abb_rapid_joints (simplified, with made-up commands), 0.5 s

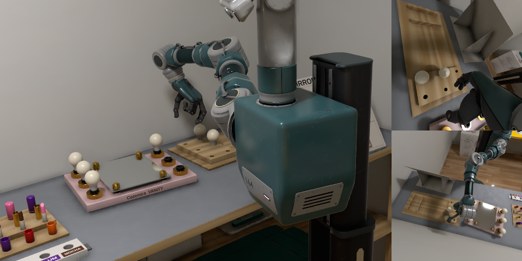R joints 60 117 -85 48 101 -101 144, -14 -771 148, 21 -14 -97, -80 55 -25, 60, tips 15 9 124, 23 84 125, 6 85 125, -10 40 64, -22 40 58. Torso joints 627. Base. Camera 510 845 677, -31 -90 -32, -94 34 -7
MoveAbsJ [60.4,116.7,-84.6,48.2,100.9,-101.5,144.5], v10, fine, tool0;
g_MoveTo 60.3;
Set_thumb [15.5,9.1,124.3];
Set_index [23.4,84.3,125.0];
Set_middle [6.2,84.6,125.2];
Set_ring [-10.0,39.5,64.5];
Set_little [-21.8,39.6,58.0];
Set_torso [627.5];
Set_base [0.0,0.0,0.0];

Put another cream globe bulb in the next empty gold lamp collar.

MoveAbsJ [67.4,124.1,-96.6,50.4,96.9,-91.0,122.5], v200, fine, tool0;
g_MoveTo 60.0;
Set_thumb [15.3,9.3,124.3];
Set_index [23.5,84.5,125.0];
Set_middle [6.2,84.7,125.1];
Set_ring [-10.0,40.6,65.7];
Set_little [-21.3,38.7,59.3];
